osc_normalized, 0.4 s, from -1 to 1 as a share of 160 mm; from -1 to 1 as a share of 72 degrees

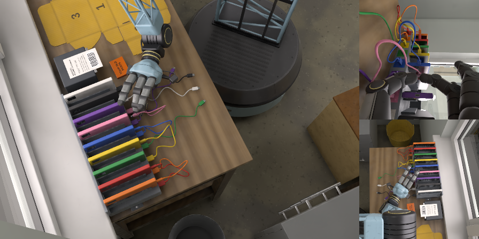R 699 -191 831, 99 17 -3, 4 -3 100, 4, tips 0 -16 159, 30 95 176, 0 11 161, -30 95 176. Camera 1074 107 2052, -31 -13 -94, -38 92 0

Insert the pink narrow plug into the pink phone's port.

[0.015, -0.010, 0.000, 0.000, 0.000, 0.000, 1.00, 0.000, 0.006, -0.006, 0.000, 0.000, 0.000, 0.000, 0.000, -0.006, 0.000, 0.000, 0.000]
